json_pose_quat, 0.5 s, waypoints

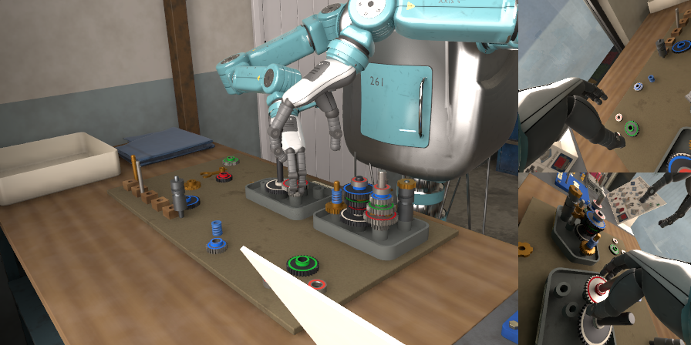R 448 -16 878, 0 -1 -100, 62 79 -1, 63, tips 15 6 124, 24 84 126, 7 83 125. L 567 150 1013, -1 0 -100, -94 34 1, 79, tips 15 0 124, 24 -94 125, 6 -94 125. Base. Camera 1048 652 1227, -57 -75 -34, -78 62 -6
{"right": {"position": [0.448, -0.016, 0.878], "rotation": [0.000, -0.325, -0.946, 0.003], "gripper": 0.063, "thumb": [0.015, 0.006, 0.124], "index": [0.024, 0.084, 0.126], "middle": [0.007, 0.083, 0.125]}, "left": {"position": [0.567, 0.150, 1.013], "rotation": [0.003, 0.576, -0.817, -0.001], "gripper": 0.079, "thumb": [0.015, 0.000, 0.124], "index": [0.024, -0.094, 0.125], "middle": [0.006, -0.094, 0.125]}, "base": [0.000, 0.000, 0.000]}

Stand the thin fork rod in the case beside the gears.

{"right": {"position": [0.448, -0.016, 0.895], "gripper": 0.068, "thumb": [0.015, 0.005, 0.124], "index": [0.024, 0.088, 0.126], "middle": [0.007, 0.087, 0.125]}, "left": {"index": [0.024, -0.094, 0.126]}}
